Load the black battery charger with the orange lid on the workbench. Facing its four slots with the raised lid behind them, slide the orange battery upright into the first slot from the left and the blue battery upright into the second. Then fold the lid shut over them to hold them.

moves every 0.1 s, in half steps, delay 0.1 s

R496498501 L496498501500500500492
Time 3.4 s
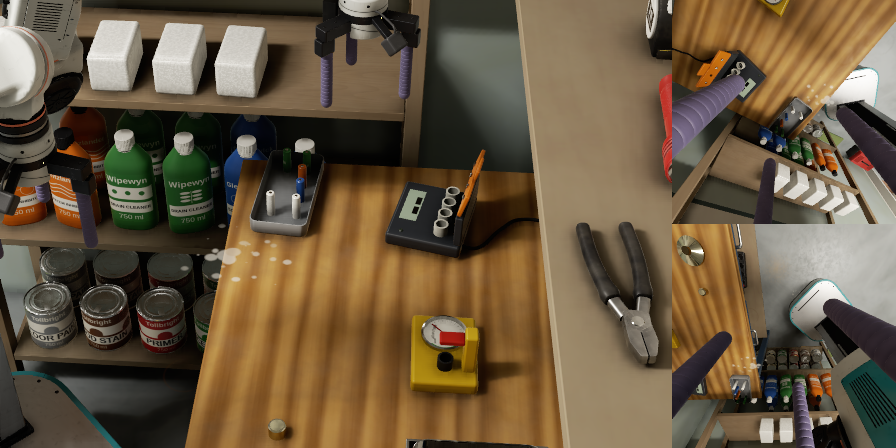C541 R409736511500600500425500434116e324686462 L510733588500600500425500434116e413661572

L490508510
R497498500 L483526526500498500478
L476542544500496500500
L470556559500494500487
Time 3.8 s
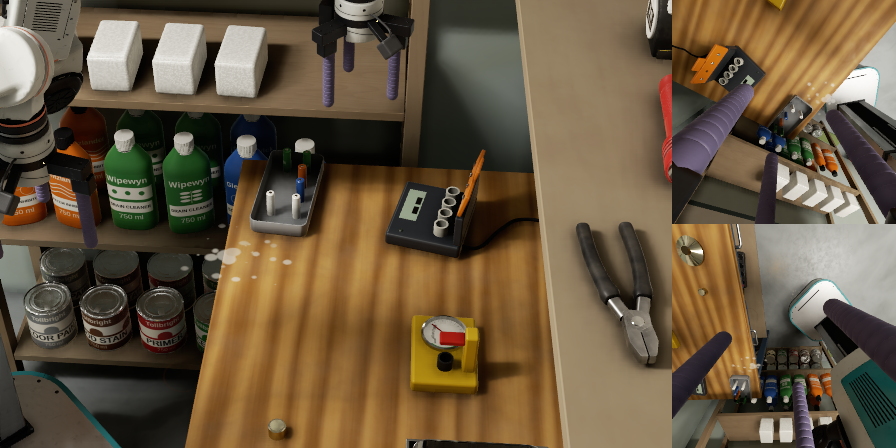C541 R409735511500600500425500434116e324686462 L508737592500600500425500433094e413661572

L467564565499494498500e503504495
L465566566502494499487
L465566566502494499500
L465566566500496500487
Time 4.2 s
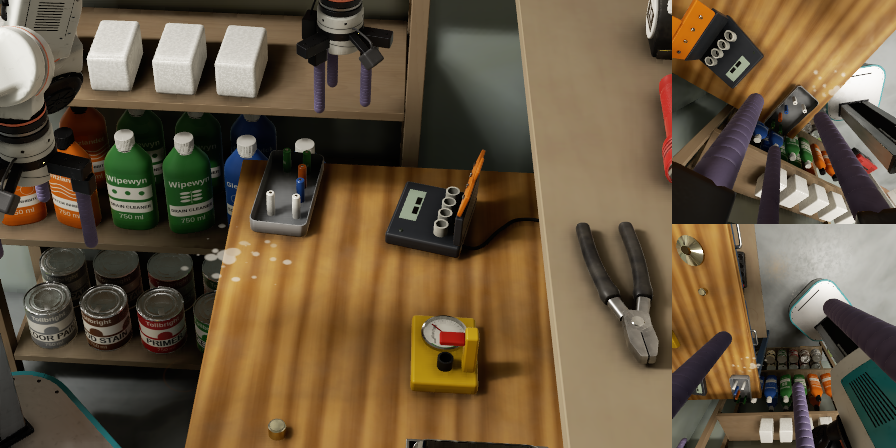C541 R409735511500600500425500434116e324686462 L502752606500600500428500430067e413661572

L464564567500496500500e522504508
L464566567502494499487
L466566563502494499500
L467568562502494499488
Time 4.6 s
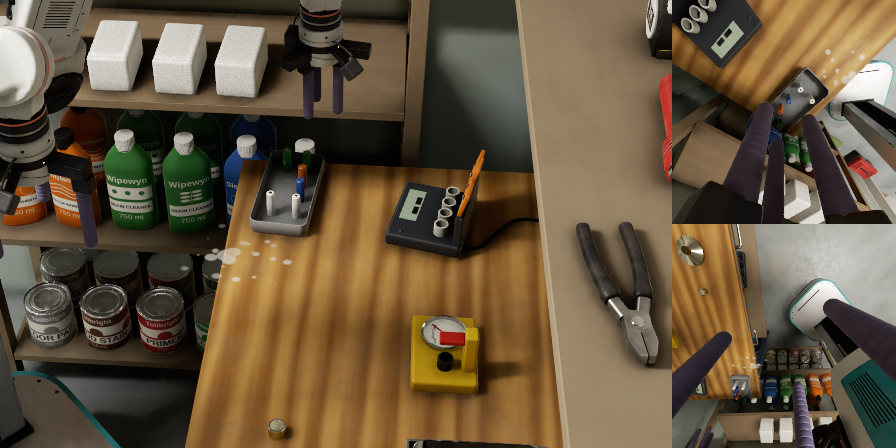C541 R409735511500600500425500434116e324686462 L495767621500600499431500427040e417661576

L469574558502494499500e543512519
L473580552501494502500
L477582541500494500500
L484586531502494499500e554522526
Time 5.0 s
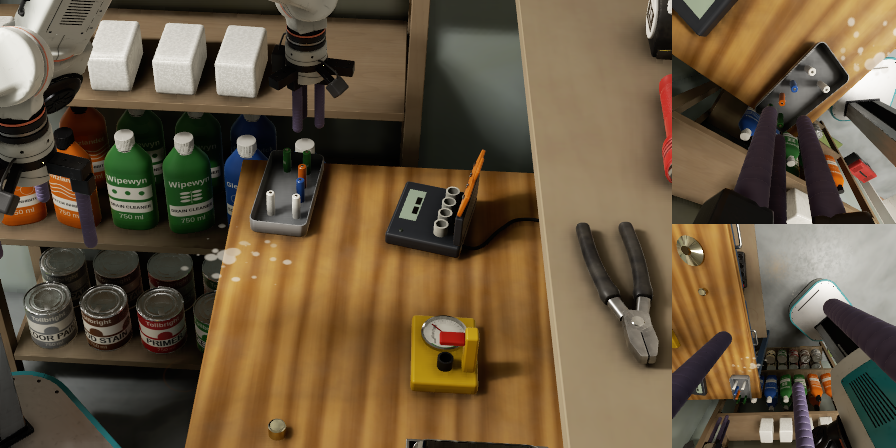C541 R409735511500600500425500434116e324686462 L489785633500600499435499424028e426663582

L488576520502496499500e549526517
L492558509502496499500e540522515
L494534502
hold
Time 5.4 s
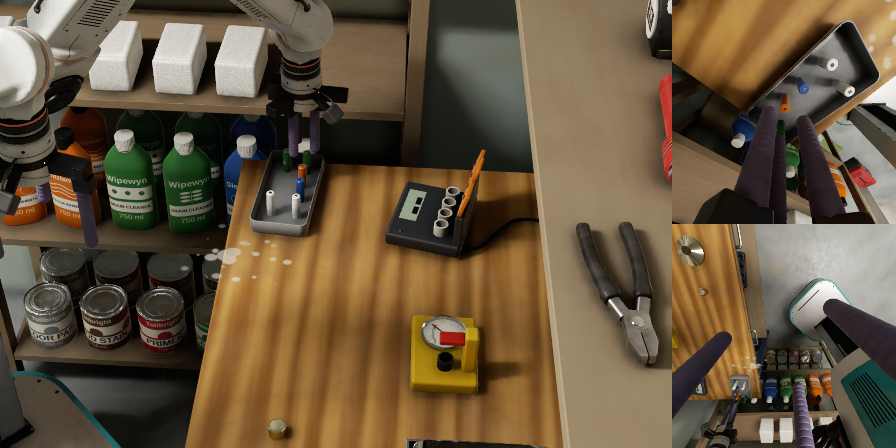C541 R409735511500600500425500434116e324686462 L487801637500600500437500422028e436667588

L497498500
hold
hold
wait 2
L496496501
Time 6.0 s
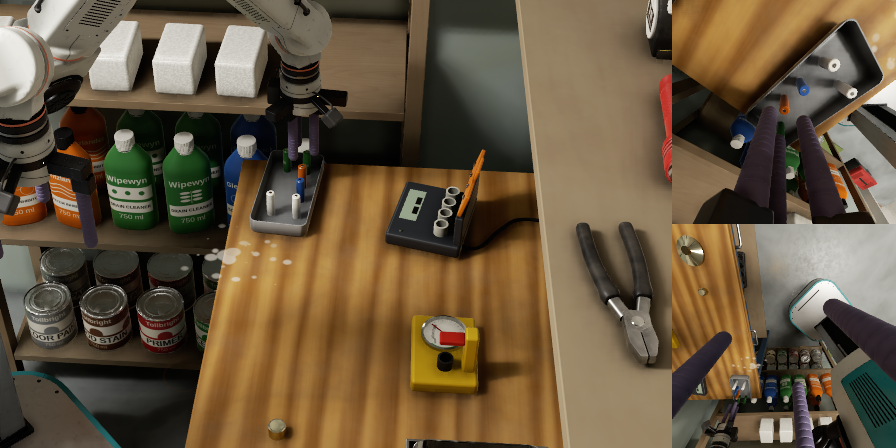C541 R409735511500600500425500434116e324686462 L487801637500600500437500422028e437667588

hold
L497496500
hold
hold
L499526498
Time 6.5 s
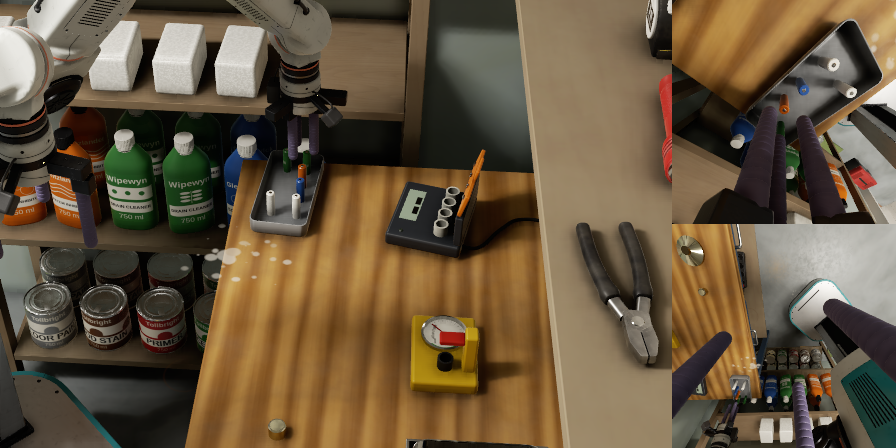C541 R409735511500600500425500434116e324686462 L487801637500600500437500422028e437667588

L499552496
L500554497
L500542500
L496522501e517514502
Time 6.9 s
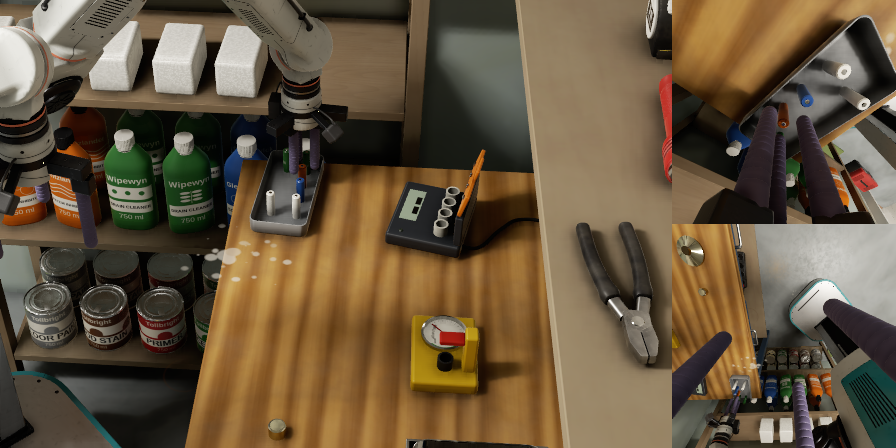C541 R409735511500600500425500434116e324686462 L487810636500600500437500422028e443670592

hold
hold
L497496500500500500472
hold
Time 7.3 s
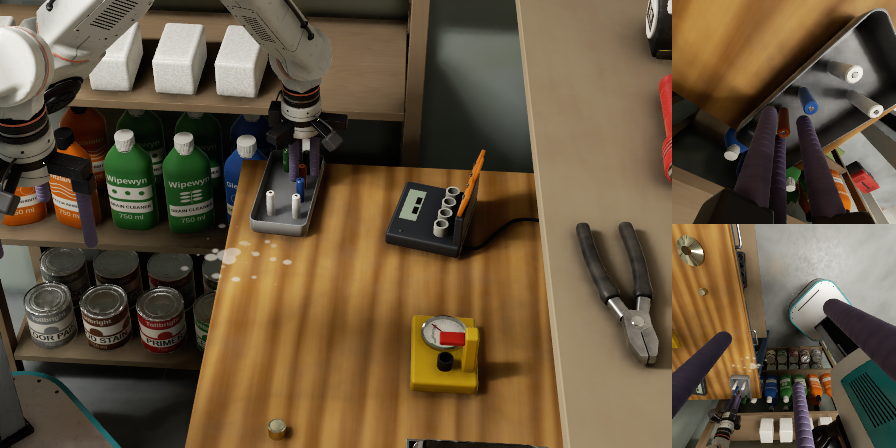C541 R409735511500600500425500434116e324686462 L487813636500600500437500422028e445672592

hold
hold
L497494500
L497474500
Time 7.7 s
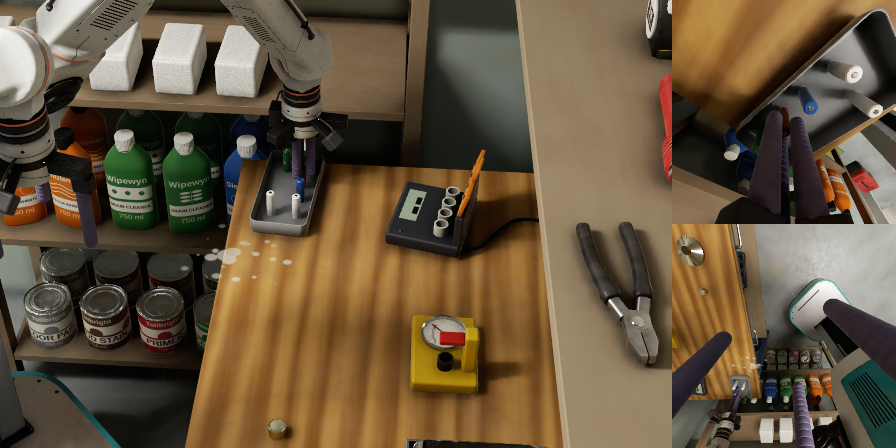C541 R409735511500600500425500434116e324686462 L487813636500600500437500422012e445672592

L498448501
L502422499500504500500
L509408495500508500500e455476469
L537420489500510500500e476490473
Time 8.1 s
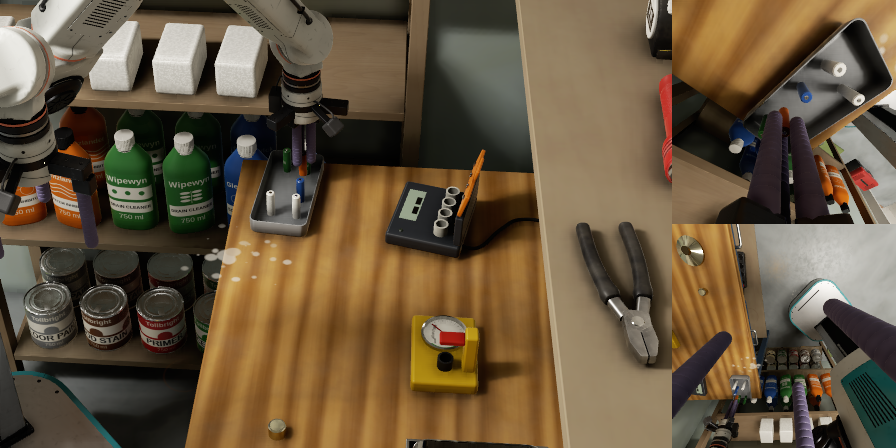C541 R409735511500600500425500434116e324686462 L488803636500600500436500423012e438668589

L566442486500510500500e503508485
L588472482500510500500e530524496
L599492477500512500500e547532504
L603498475500512500500e552538507
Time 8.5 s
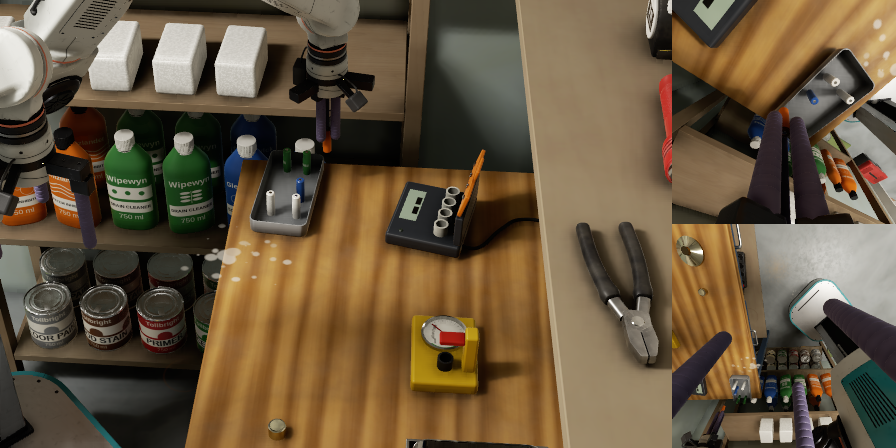C541 R409736511500600500425500434116e324686462 L501790633500600500431500428012e437668585

L600496475499510498500e551540510
L598496476498510497500e551544513
L600496475499512496500
L601498476500512497500
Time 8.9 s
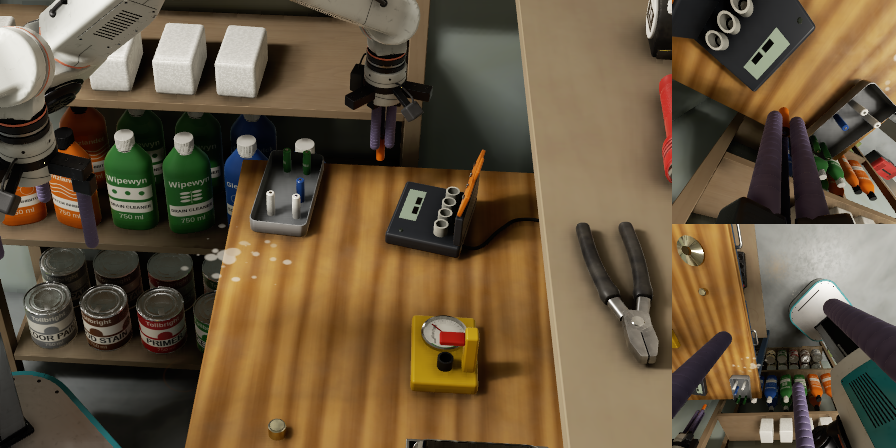C541 R409735511500600500425500434116e324686462 L524790627499600500425499434012e448677587

L599500477499510498500
L591512479499510498500
L573522483500508497500e550564514
L545534490e537554504
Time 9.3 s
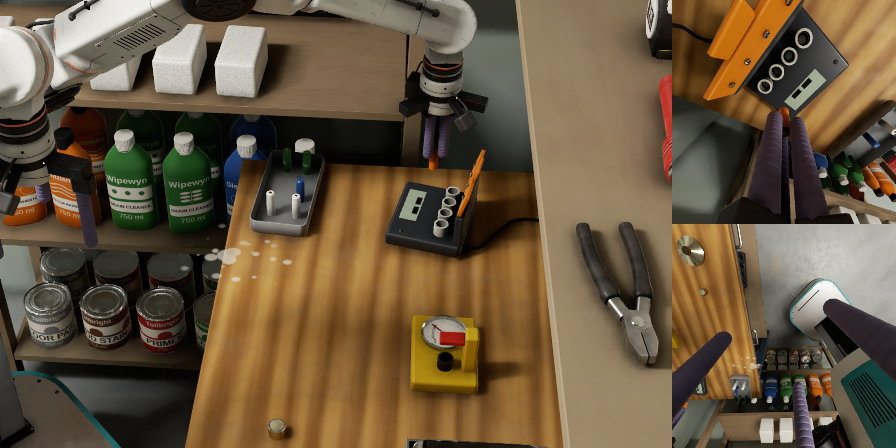C541 R409735511500600500425500434116e324686462 L546791622499600500419499441012e460689593

L521540494e524540501
L503526498e513524500
hold
hold
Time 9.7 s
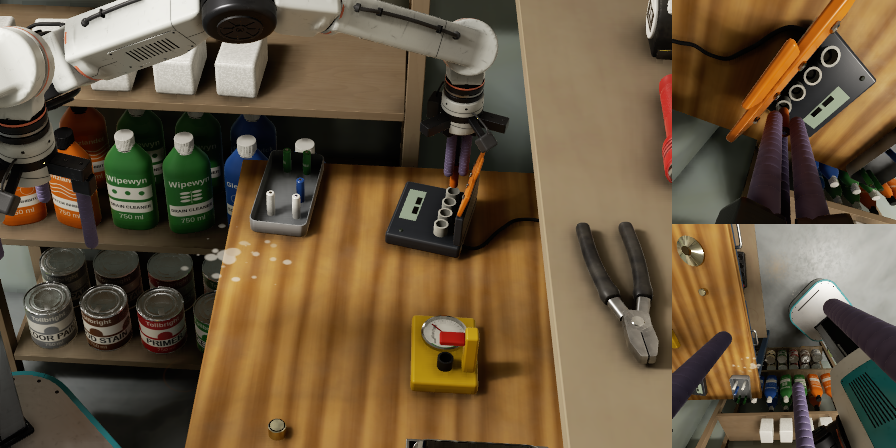C541 R409736511500600500425500434116e324686462 L553799620500600500418500442012e465697593

hold
hold
hold
L497504500
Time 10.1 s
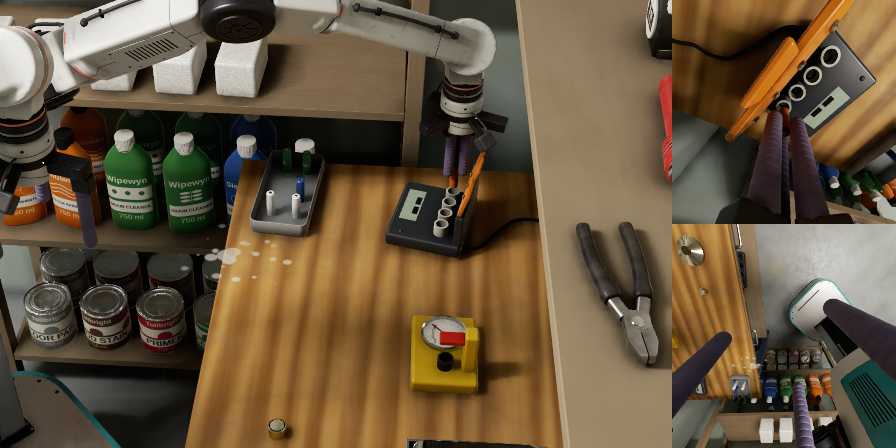C541 R409735511500600500425500434116e324686462 L553799620500600500418500442012e465697593

L497512500
L497516500
L497520500
L497524500
